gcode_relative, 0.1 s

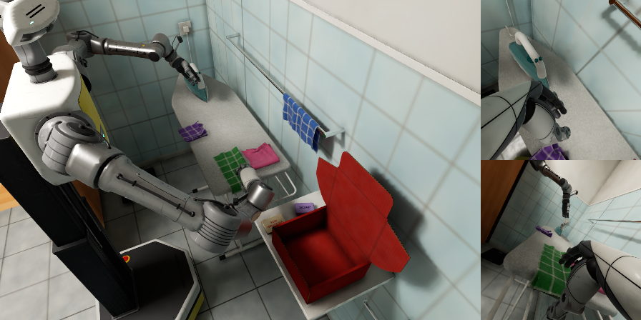R 565 -98 45, 1 43 -90, 15 89 43, 85, tips 10 0 134, 25 102 136, 7 101 135, -12 102 132. L 571 483 233, 35 -71 -61, -35 -71 62, 26, tips 15 -30 134, 25 -71 136, 7 -72 135, -11 -72 131. Base. Camera 283 -881 999, 24 67 -70, 92 -39 -6

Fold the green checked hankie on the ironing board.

T1 G91 G1 X0.2 Y3.1 Z-3.4 A0.6 B-0.6 C2.1 S86.7
T1 M100 (index) 0.1 1.6 0.0
T1 M100 (middle) 0.0 1.0 0.0
T2 G91 G1 X0.0 Y0.0 Z0.0 A0.0 B0.0 C0.0 S25.7
